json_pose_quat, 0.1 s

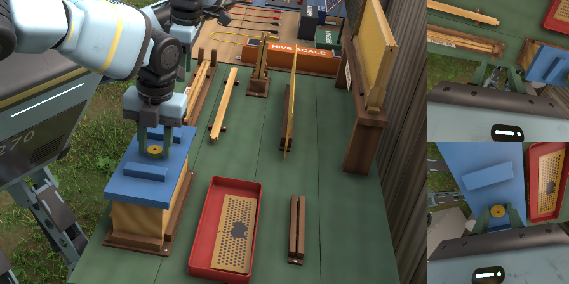R 362 88 151, 0 0 -100, 92 40 0, 38. L 262 307 205, 0 -1 -100, 42 -91 1, 44. Base. Camera 855 -493 698, -43 70 -57, 82 57 8
{"right": {"position": [0.362, 0.088, 0.151], "rotation": [0.000, -0.548, -0.836, -0.001], "gripper": 0.038}, "left": {"position": [0.262, 0.307, 0.205], "rotation": [0.004, 0.976, 0.217, 0.000], "gripper": 0.044}, "base": [0.000, 0.000, 0.000]}

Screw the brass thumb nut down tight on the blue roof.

{"right": {"rotation": [0.000, -0.526, -0.851, -0.001]}}
